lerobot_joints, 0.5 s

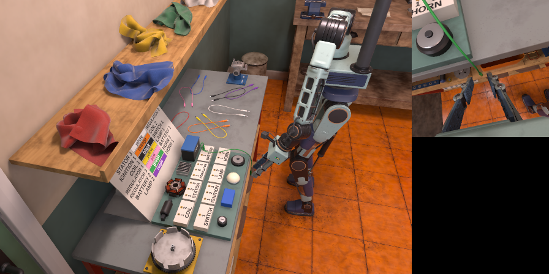R joints -79 71 -3 86 -61 31 133, 288 507 739, 49 0 -87, 0 -100 0, 40. Torso joints 434. Base. Camera 243 1424 1721, 21 -72 -66, -97 -25 -3
{"j1.pos": -78.6, "j2.pos": 71.4, "j3.pos": -2.6, "j4.pos": 85.6, "j5.pos": -60.6, "j6.pos": 30.5, "j7.pos": 133.0, "grip.pos": 29, "t1.pos": 434.2, "forward.pos": 0.0, "left.pos": 0.0, "turn_left.pos": 0.0}

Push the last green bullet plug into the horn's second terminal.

{"j1.pos": -78.4, "j2.pos": 72.1, "j3.pos": -3.0, "j4.pos": 85.2, "j5.pos": -60.9, "j6.pos": 30.3, "j7.pos": 132.9, "grip.pos": 29, "t1.pos": 434.1, "forward.pos": 0.0, "left.pos": 0.1, "turn_left.pos": 0.0}
